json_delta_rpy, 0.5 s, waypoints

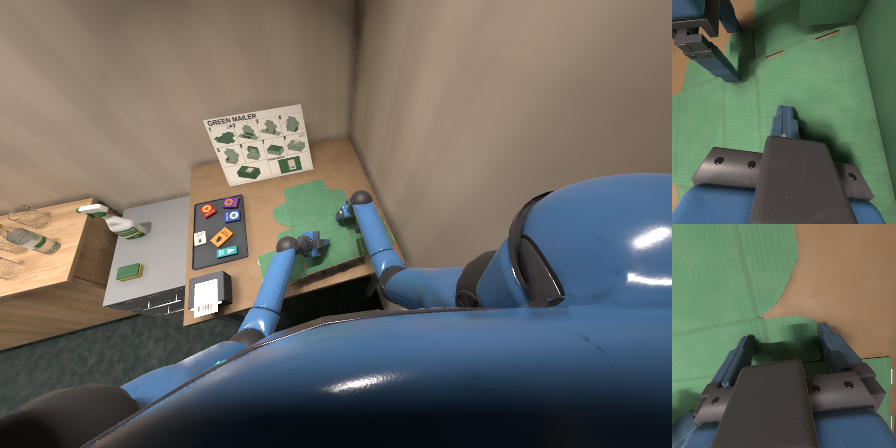R 580 -231 18, 34 4 -94, 4 -100 -3, 94. L 484 -99 20, 25 -64 -73, -86 19 -47, 0. Base. Camera 90 -20 870, 47 -15 -87, -30 -95 0

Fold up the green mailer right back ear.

{"right": {"position": {"x": 0.5, "y": 11.2, "z": 23.4}, "rotation": {"roll": 1.2, "pitch": 0.2, "yaw": 0.2}}, "left": {"position": {"x": -7.7, "y": 0.0, "z": -17.0}, "rotation": {"roll": 0.8, "pitch": 2.0, "yaw": -0.5}, "grip": 0.05}, "base": {"forward": 0.0, "left": 0.1, "turn_left": 0.0}}
